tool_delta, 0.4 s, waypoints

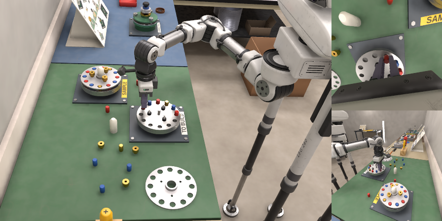R -18 792 954, 0 100 0, -12 0 99, 14. Base. Camera 1729, 5 65 76, 100 -8 0

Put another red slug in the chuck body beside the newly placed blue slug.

R500500510500500500486 B499500500
